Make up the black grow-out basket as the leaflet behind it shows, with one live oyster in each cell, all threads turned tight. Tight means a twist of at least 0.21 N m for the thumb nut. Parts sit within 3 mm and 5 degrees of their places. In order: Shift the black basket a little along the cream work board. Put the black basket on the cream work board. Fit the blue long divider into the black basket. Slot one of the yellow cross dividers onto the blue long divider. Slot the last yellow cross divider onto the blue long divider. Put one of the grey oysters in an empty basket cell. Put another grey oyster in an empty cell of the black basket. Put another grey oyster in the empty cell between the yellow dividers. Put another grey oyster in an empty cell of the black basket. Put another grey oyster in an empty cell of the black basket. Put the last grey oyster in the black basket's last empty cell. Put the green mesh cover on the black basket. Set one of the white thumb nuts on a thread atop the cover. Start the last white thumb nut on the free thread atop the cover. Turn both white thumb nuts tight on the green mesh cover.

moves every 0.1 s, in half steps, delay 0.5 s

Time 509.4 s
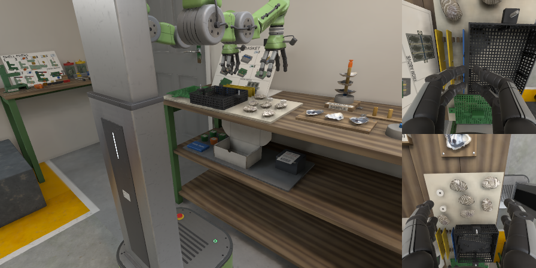C524 R575551524500600500431500428126t518426647i518574647m482574647r482426647e525503467 L535559588500600500430500428010t518513646i518487646m482487646r482513646e474509542

hold
hold
hold
R499498498 L503510510
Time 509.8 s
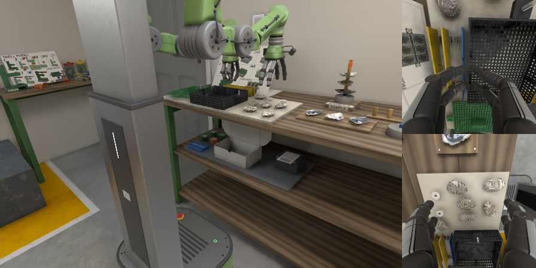C524 R575559524500600500431500428126t518426647i518574647m482574647r482426647e525513467 L535567588500600500430500428010t518513646i518487646m482487646r482513646e474519542

L506522523
L510534535
L512538538
L506534525
L497526507
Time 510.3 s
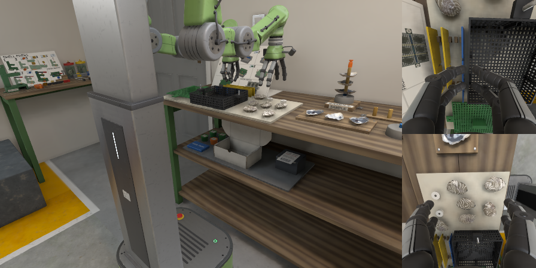C524 R575559524500600500431500428126t518426647i518574647m482574647r482426647e525514467 L535568587500600500430500428010t518513646i518487646m482487646r482513646e474519542

L490514493
L486502483
L484498482
L483500483r500501501
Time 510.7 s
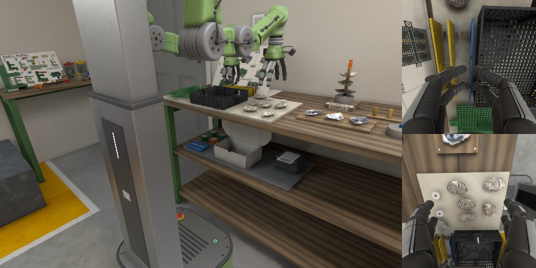C524 R575559524500600500431500428126t518426647i518574647m482574647r482426647e525513467 L537574594500600499430499428010t518513646i518487646m482487646r482513646e477519547

R499500498 L484500484
L485502486r500502502
L487500489t500501501
L491500491r500503502
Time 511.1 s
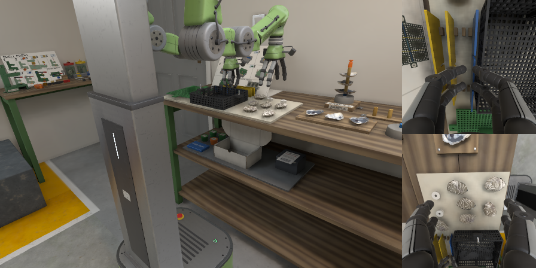C524 R575559524500600500431500428126t518426647i518574647m482574647r482426647e525513467 L536578594500600500430500428010t518513646i518487646m482487646r482512646e476521546

L501500502t500502501r500504501
L510502510
L512508514t500501500
L510514510t500499499r500500499
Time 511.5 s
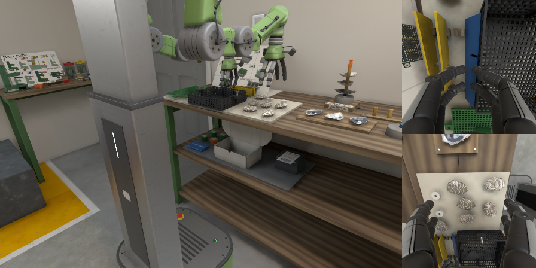C524 R575559524500600500431500428126t518426647i518574647m482574647r482426647e525514467 L534578591500600500430500428009t518512646i518487646m482487646r482511646e473523543

L503518505r500499499
L500518500
hold
L496504498
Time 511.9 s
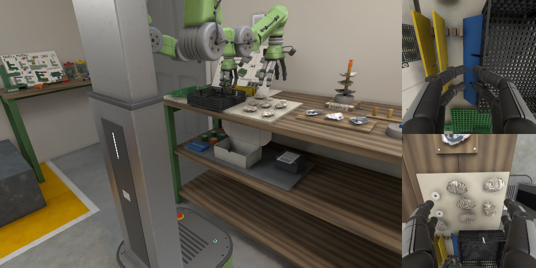C524 R575559524500600500431500428126t518426647i518574647m482574647r482426647e525514467 L534578591500600500430500428010t518514647i518487646m482487646r482514647e473523544

Lr500501501
hold
hold
hold
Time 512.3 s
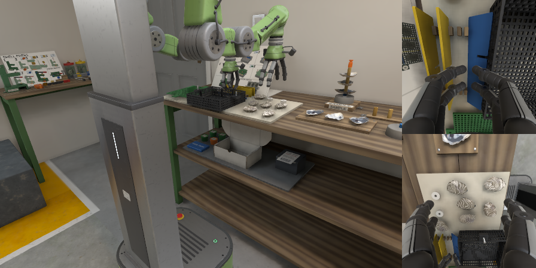C524 R575559524500600500431500428126t518426647i518574647m482574647r482426647e525514467 L535582593500600500430500428009t518513646i518487646m482487646r482512646e475523545

L500498500
L500496500
hold
hold
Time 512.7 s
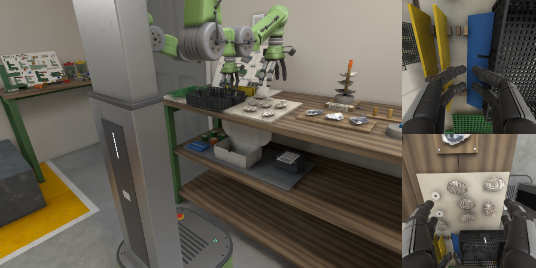C524 R575559524500600500431500428126t518426647i518574647m482574647r482426647e525514467 L535583593500600500430500428009t518513646i518487646m482487646r482513647e475523545

hold
Lt500496500i500504500m500504500r500494499
hold
Li500504501r500495500
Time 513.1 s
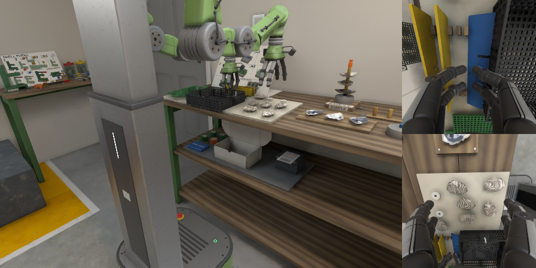C524 R575559524500600500431500428126t518426647i518574647m482574647r482426647e525514467 L535582593500600500430500428009t518513646i518487646m482487646r482513647e475523545

Lt500496500i500504500m500504500r500496500
Li500505500m500504500r500496500
L499496498t500496500m500504500
L499484498t500498499i500505498m500503498r500496498
L497468500t500488494i500518490m500517491r500482491
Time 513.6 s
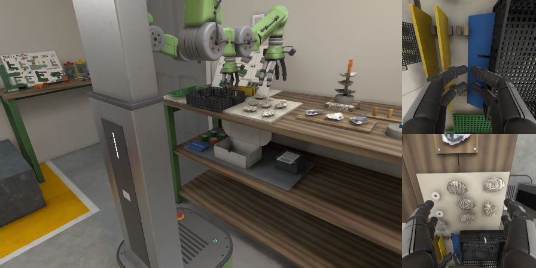C524 R575559524500600500431500428126t518426647i518574647m482574647r482426647e525514467 L535582593500600500430500428004t518510646i518490646m482489646r482509646e475523545

L497448500t500494497i500511495m500510496r500490496
L495434496t500497499i500506498m500505499r500495498
L484430482i500505498
L468438462i500505498m500504498
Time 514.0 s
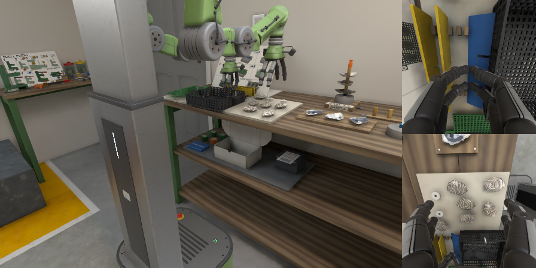C524 R575559524500600500431500428126t518426647i518574647m482574647r482426647e525514467 L535582593500600500430500428000t518506647i518493647m482492647r482506647e475523545

L448462441t500497499r500495498e459514460
L434486424
L431500419r500496498
L433502423t500497498
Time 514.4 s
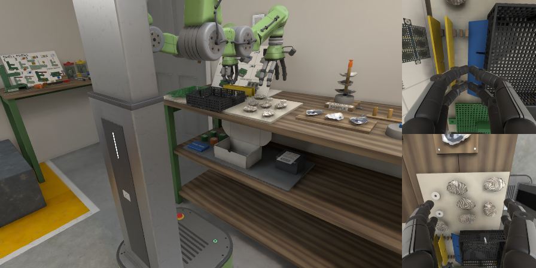C524 R575559524500600500431500428126t518426647i518574647m482574647r482426647e525514467 L535570593501600500430501428000t518506646i518494647m482493647r482505646e475520545

L444504434
L455506446
L471512466t500498499i500504498
L486516483
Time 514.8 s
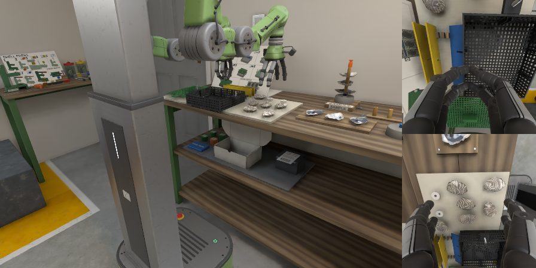C524 R575559524500600500431500428126t518426647i518574647m482574647r482426647e525514467 L526564582501600501430501428000t518506647i518494647m482493646r482505646e466522536

L494512495m500504498
hold
hold
hold
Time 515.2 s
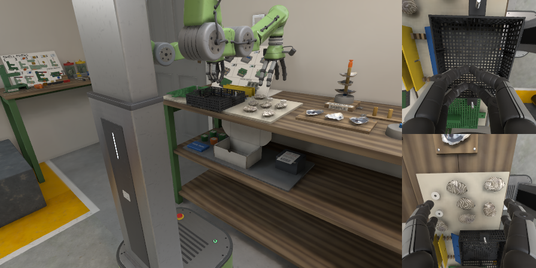C524 R575559524500600500431500428126t518426647i518574647m482574647r482426647e525513467 L513564567501600500430501428000t518507646i518494647m482493646r482505646e453524526

hold
L489502488t500499499i500503498m500502499r500498498
L479506478t500503500i500497500m500498500r500503500
L467510464t500508500i500491500m500493500r500509500
L456514455t500509501i500490501m500491501r500510501
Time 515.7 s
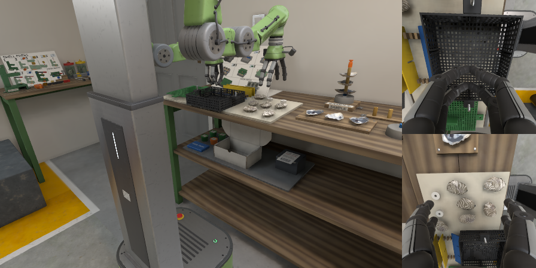C524 R575559524500600500431500428126t518426647i518574647m482574647r482426647e525514467 L512566566500600500430500428000t518507646i518494646m482493646r482505646e451525524

L446518445m500493501
L440522440t500502500
L445526443i500499500m500499500r500501500
L457530457
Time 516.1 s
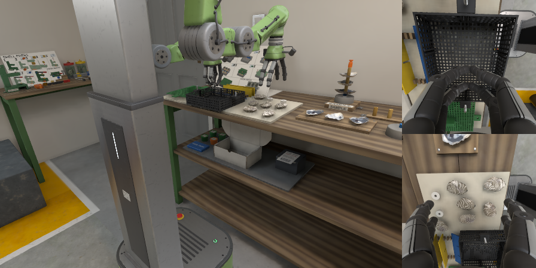C524 R575559524500600500431500428126t518426647i518574647m482574647r482426647e525514467 L509567563500600500431500428000t518509646i518493646m482492646r482507646e449526522

L475534476
L491534491t500499500i500501500m500501500r500499500
L499530498
L500522500
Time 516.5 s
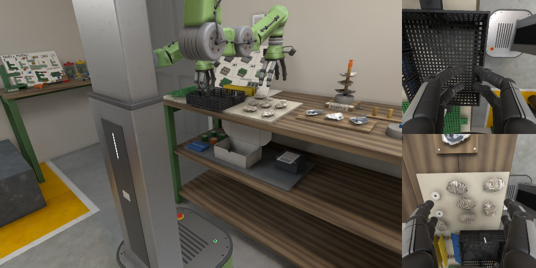C524 R575559524500600500431500428126t518426647i518574647m482574647r482426647e525514467 L498571552501600500430501428016t518516647i518484647m482484647r482516647e436528513

L499510498
hold
hold
hold
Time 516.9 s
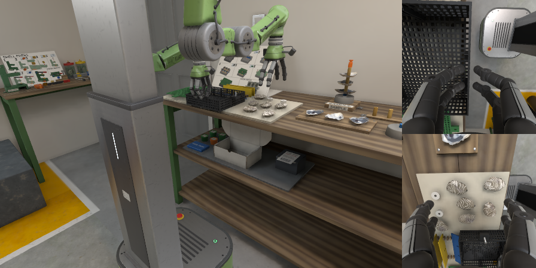C524 R575559524500600500431500428126t518426647i518574647m482574647r482426647e525514468 L494578547500600500430500428015t518516646i518484647m482484647r482516647e429531509

hold
Lt500496500i500506500m500505500r500495500
hold
Lt500496500i500506500m500505500r500495500
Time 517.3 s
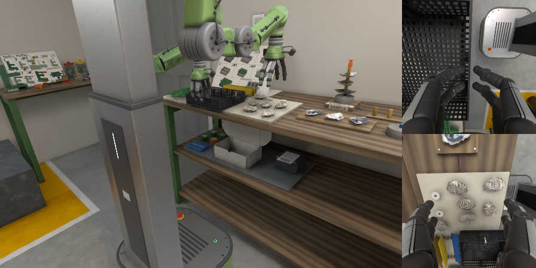C524 R575559524500600500431500428126t518426647i518574647m482574647r482426647e525514468 L494581547500600500430500428014t518515646i518485647m482485647r482515647e429533509

Lt500496501i500506500m500505500r500495500
Lt500496501i500506500m500505500r500495500
Lt500495500i500501499m500505500r500499500
L500500500t500496498i500507497m500505498r500494497
L503500505t500491495i500514493m500512494r500486493
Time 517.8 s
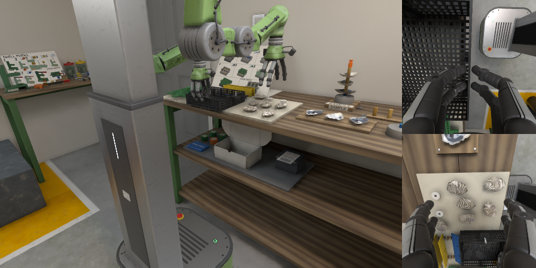C524 R575559524500600500431500428126t518426647i518574647m482574647r482426647e525514468 L494581547500600500430500428007t518512646i518489647m482488647r482512647e429533509

L506500508t500487492i500521489m500519489r500479489
L507500507t500486492r500479489
L507498507
L507498507m500517491
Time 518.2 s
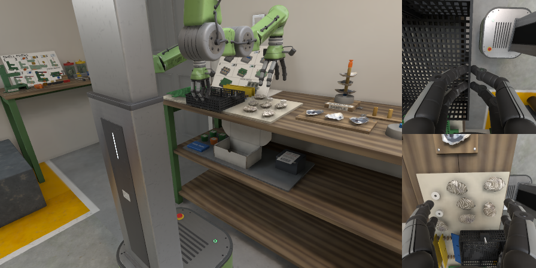C524 R575559524500600500431500428126t518426647i518574647m482574647r482426647e525514468 L494581547500600500430500428001t518509648i518492648m482492648r482509648e429533509

L505498507t500487494
L505498507
L506498505
L507498507
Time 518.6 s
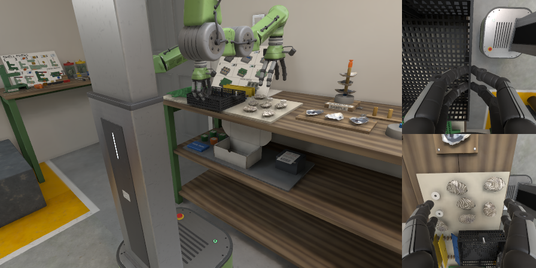C524 R575559524500600500431500428126t518426647i518574647m482574647r482426647e525514468 L495581549500600500430500428000t518508646i518494646m482494646r482508646e430533510

L506498505
L506498505
L506498505
L506498508
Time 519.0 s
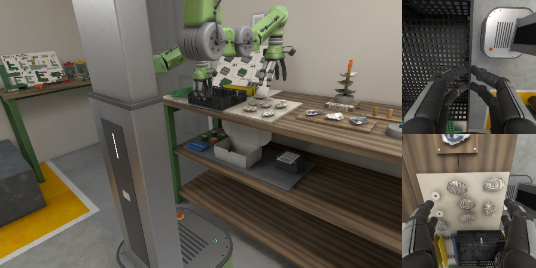C524 R575559524500600500431500428126t518426647i518574647m482574647r482426647e525514468 L496581550500600500430500428000t518508646i518494646m482494646r482508646e432533511

L505498507
L506498505
L506498505
L507498507
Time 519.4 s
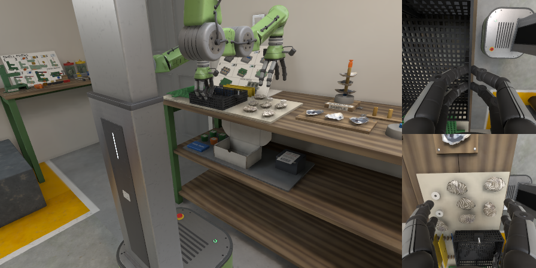C524 R575559524500600500431500428126t518426647i518574647m482574647r482426647e525514468 L498581552500600500430500428000t518508646i518494646m482494646r482508646e434533512

hold
L501498502
hold
hold
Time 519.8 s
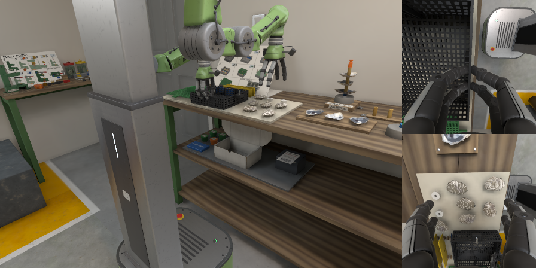C524 R575559524500600500431500428126t518426647i518574647m482574647r482426647e525514468 L500581553500600500430500428000t518508646i518494646m482494646r482508646e435533513

hold
hold
hold
L498498497
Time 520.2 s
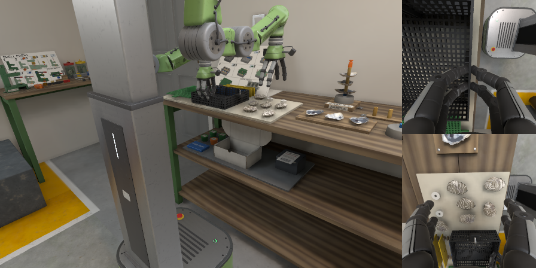C524 R575559524500600500431500428126t518426647i518574647m482574647r482426647e525514468 L501581554500600500430500428000t518508646i518494646m482494646r482508646e437533514

L494498495
L489498488
L484498484
L479498478
L478498476
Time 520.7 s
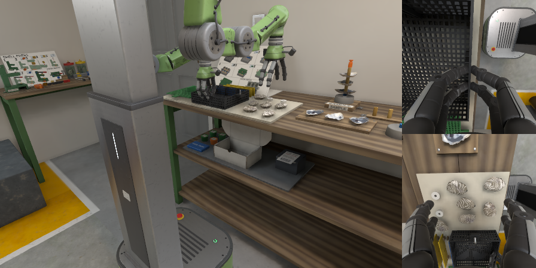C524 R575559524500600500431500428126t518426647i518574647m482574647r482426647e525514467 L501581554500600500430500428000t518508646i518494646m482494646r482508646e437533514

L479498478
L482498481
L487498489
L495498496
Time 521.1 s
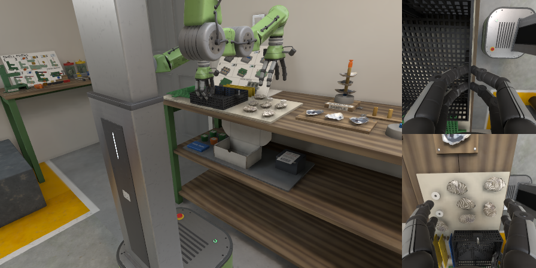C524 R575559524500600500431500428126t518426647i518574647m482574647r482426647e525514467 L499581553500600500430500428000t518508646i518494646m482493646r482508646e434533512

hold
hold
Lt500493497i500510496m500509496r500490496
L499498498500498500500t500501500i500501500m500501500r500499500
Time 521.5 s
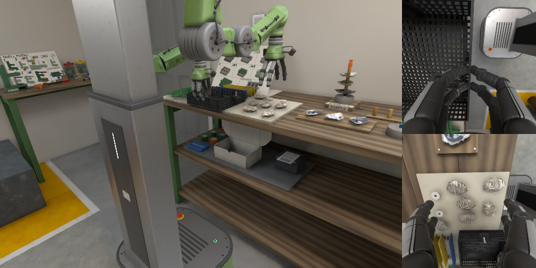C524 R575559524500600500431500428126t518426647i518574647m482574647r482426647e525514468 L494581548500600500430500428000t518508646i518494646m482493646r482508646e429532509

Li500499500m500499500r500501500
Lt500501500i500499500m500499500r500501500
Lt500501499i500498499m500498499r500502499
Lt500502499i500497499m500498499r500502499
Lt500503500m500497500r500503500
L499496498t500502500i500496500m500497500
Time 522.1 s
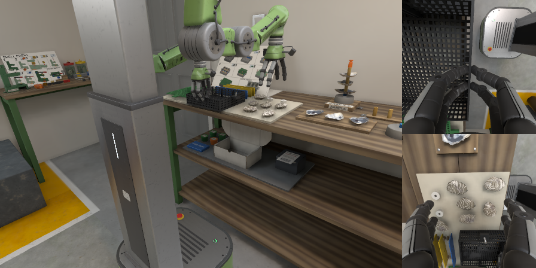C524 R575559524500600500431500428126t518426647i518574647m482574647r482426647e525514468 L494581548500600500431500428000t518509647i518493647m482493647r482509647e429532509

L499484498
L501468502m500498500
L510456510
L523454525
L543468550
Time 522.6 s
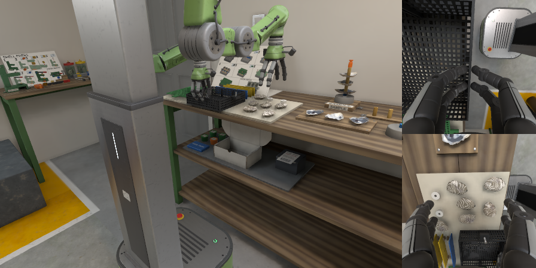C524 R575559524500600500431500428126t518426647i518574647m482574647r482426647e525514468 L494581548500600500431500428006t518512646i518490646m482490646r482512646e429532509

L563486571
L575496582
L576500583
L575498584
